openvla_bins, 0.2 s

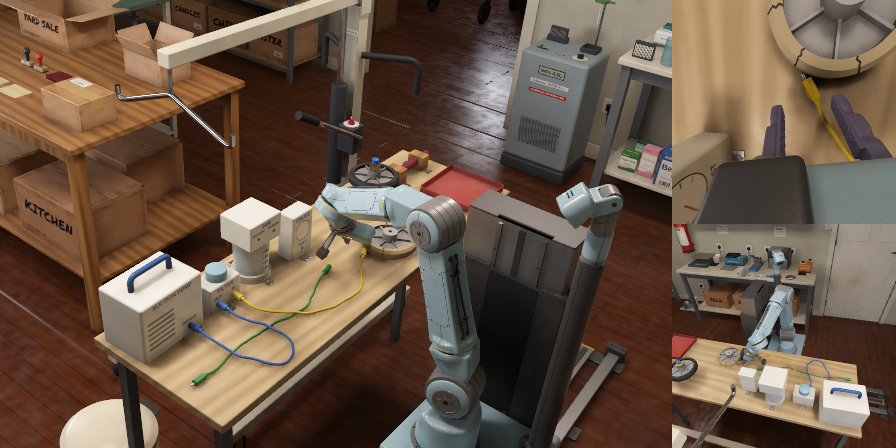R 34 42 2011, 18 47 86, 90 27 -34, 47. Base. Camera 1174, 6 -84 -54

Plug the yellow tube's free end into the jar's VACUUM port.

130 128 130 128 130 129 168 128 128 128
